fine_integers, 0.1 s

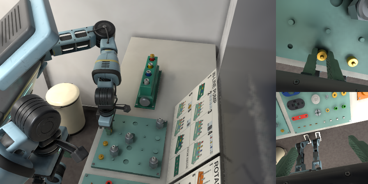R 423 -280 378, 0 0 -100, 0 -100 0, 110. L 414 148 15, 1 0 -100, 0 -100 0, 20. Base. Camera 675 -589 982, -13 71 -69, 99 17 -1
42286,-28007,37784,31380,-35,16,11000,41396,14841,1530,-31400,-41,-148,2040,0,0,0

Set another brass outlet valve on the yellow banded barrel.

42278,-28004,37792,31380,-33,17,11000,41512,15196,3876,-31408,-28,-167,40,2,11,0
